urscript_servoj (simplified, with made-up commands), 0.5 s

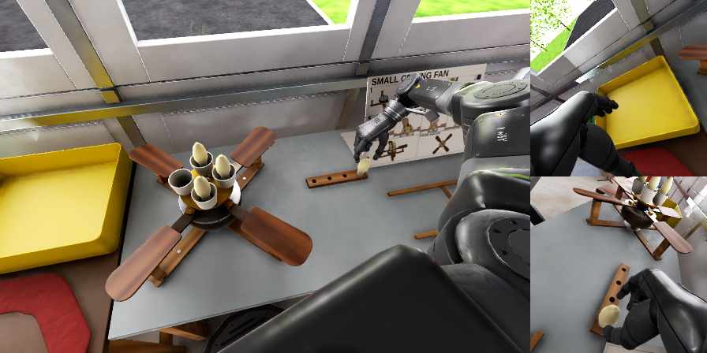R joints 79 67 -115 41 -32 88 71, 349 -558 90, -23 7 -97, 27 96 0, 29, tips 15 16 124, 15 78 125, 6 43 74, -10 41 66, -21 39 59. L joints 117 77 -104 116 77 -69 42, 446 350 326, 0 0 -100, -100 0 0, 96, tips 15 12 123, 21 -106 124, 4 -106 125, -13 -107 122, -28 -104 102. Torso joints 357. Base. Head -28 52. Camera 60 -36 642, 54 -29 -79, -47 -88 0
right: servoj([1.3810, 1.1679, -2.0156, 0.7143, -0.5581, 1.5383, 1.2460])
right: rq_move(177)
right: set_thumb([0.015, 0.016, 0.124])
right: set_index([0.015, 0.078, 0.125])
right: set_middle([0.006, 0.043, 0.074])
right: set_ring([-0.010, 0.041, 0.066])
right: set_little([-0.021, 0.039, 0.059])
left: servoj([2.0452, 1.3457, -1.8232, 2.0246, 1.3388, -1.2094, 0.7275])
left: rq_move(0)
left: set_thumb([0.015, 0.012, 0.123])
left: set_index([0.021, -0.106, 0.124])
left: set_middle([0.004, -0.106, 0.125])
left: set_ring([-0.013, -0.107, 0.122])
left: set_little([-0.028, -0.104, 0.102])
set_torso([0.357])
set_base([0.000, 0.000, 0.0000])
set_head([-0.4881, 0.9088])

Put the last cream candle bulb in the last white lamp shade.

right: servoj([1.3213, 1.1386, -2.0059, 0.6673, -0.5279, 1.5273, 1.2096])
right: set_index([0.015, 0.077, 0.125])
right: set_middle([0.006, 0.044, 0.075])
set_head([-0.4863, 0.9071])
